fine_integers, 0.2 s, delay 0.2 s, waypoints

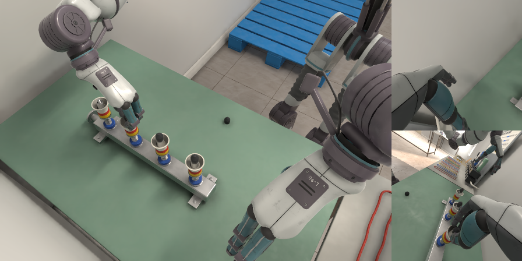R 756 -198 186, 2 0 -100, -10 100 0, 17, tips 22 38 154, 34 76 155, 9 76 155. L 729 241 322, 0 0 -100, -100 0 0, 119, tips 21 13 152, 30 -130 154, 6 -130 154. Base. Camera 900 271 794, -35 -43 -83, -77 64 -2
75554,-19778,18564,-1559,31210,-15,1730,2152,3833,15377,3372,7624,15466,868,7582,15495,72923,24115,32238,-22207,22208,25,11900,2135,1348,15195,2996,-12959,15360,581,-13010,15448,0,0,0

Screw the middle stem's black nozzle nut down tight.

75613,-19648,18657,-4462,31050,-47,907,2147,3889,15321,3373,6850,15469,867,6692,15482,72942,24193,32258,-22208,22223,2,11900,2133,1347,15195,2996,-12955,15362,581,-13006,15449,44,40,-8
